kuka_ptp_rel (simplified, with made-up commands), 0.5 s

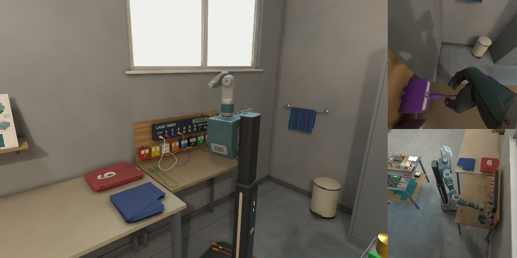R joints 82 77 -100 64 -115 65 -49, 497 -688 906, 47 -2 -88, -52 -81 -27, 29, tips 15 25 124, 24 69 125, 7 68 125, -10 40 66, -21 39 60. Torso joints 706. Base. Camera -601 1145 1556, 59 -76 -26, -79 -61 0

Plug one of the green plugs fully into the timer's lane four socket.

PTP_REL {A1 6.08, A2 11.43, A3 4.83, A4 22.51, A5 -5.43, A6 14.79, A7 0.67}
GRIP(28.8)
SET_base({forward -0.3, left 0.1, turn_left -0.04})
